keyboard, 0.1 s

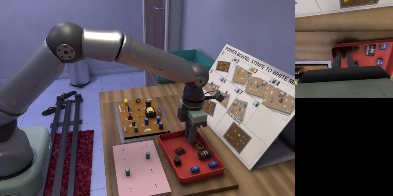R 138 516 642, 0 100 0, 28 0 -96, 17. Base. Camera 561, -1 49 87, 100 1 0

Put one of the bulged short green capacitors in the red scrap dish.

> r1 z6
